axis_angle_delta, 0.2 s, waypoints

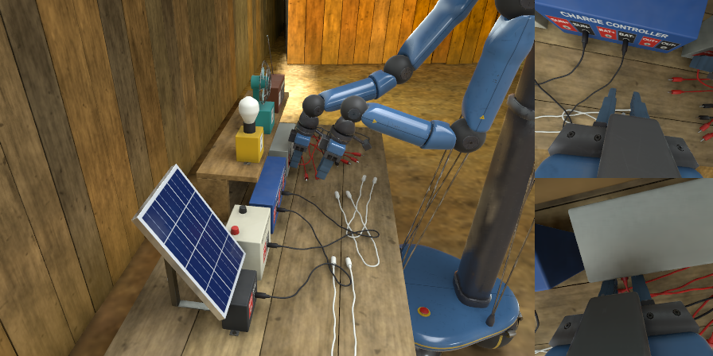R 616 36 49, 26 0 -97, 0 -100 0, 28. L 511 222 124, 34 0 -94, 0 -100 0, 28. Base. Camera 483 1347 769, 15 -84 -51, -99 -17 -1

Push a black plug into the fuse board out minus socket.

right position: 0.0 0.0 -0.1
left position: 0.0 0.0 0.0
base: 0.0 0.0 0.0
